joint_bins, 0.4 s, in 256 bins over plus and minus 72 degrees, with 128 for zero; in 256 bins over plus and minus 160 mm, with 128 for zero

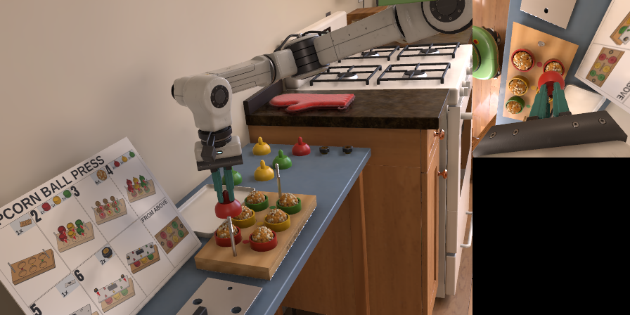R joints 26 72 -87 88 -108 92 -51, 797 178 135, 0 -1 -100, 92 39 -1, 13. Torso joints 492. Base. Camera 388 1077 598, 36 -86 -36, -93 -33 -14

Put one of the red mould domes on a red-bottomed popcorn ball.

125 127 128 126 127 127 129 1 128 128 128 128
